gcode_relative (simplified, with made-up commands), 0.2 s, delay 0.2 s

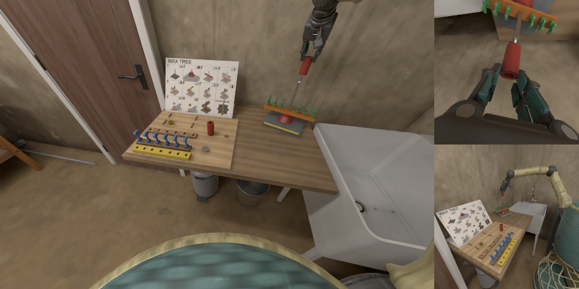R 803 -430 337, 51 -38 -77, 60 80 0, 32. Base. Camera 133 -5 477, 72 -4 -69, -6 -100 0

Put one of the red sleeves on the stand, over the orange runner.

G91 G1 X-0.7 Y0.2 Z-13.6 A0.0 B-0.2 C0.0 S0.5
